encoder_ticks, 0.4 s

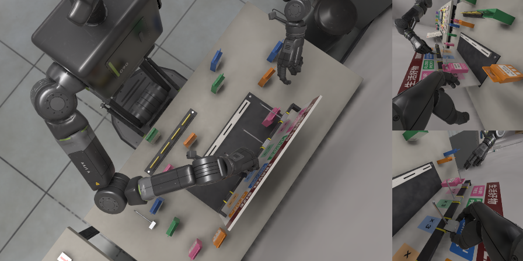R joints 49 26 -48 100 50 -67 -50, 541 -49 266, 61 -9 -79, 2 100 -10, 12, tips 16 28 124, 16 67 125, 6 45 63, -10 43 56, -22 41 51. L joints 48 76 -68 98 121 -32 -111, 478 341 203, 64 0 -77, 1 100 0, 70, tips 15 -4 124, 24 -89 125, 7 -89 125, -10 -40 66, -21 -39 59. Torso joints 393. Base. Camera 408 -158 1302, -8 11 -99, 81 59 0
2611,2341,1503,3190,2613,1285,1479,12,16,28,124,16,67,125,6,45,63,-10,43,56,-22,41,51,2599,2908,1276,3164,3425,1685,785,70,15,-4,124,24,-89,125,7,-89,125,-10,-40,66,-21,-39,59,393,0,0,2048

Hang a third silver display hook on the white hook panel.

2599,2342,1499,3185,2606,1299,1474,0,17,42,120,17,53,121,7,45,63,-10,43,55,-22,41,51,2599,2908,1276,3163,3425,1685,785,70,15,-4,124,24,-89,125,7,-89,125,-10,-40,66,-21,-39,59,393,0,0,2048
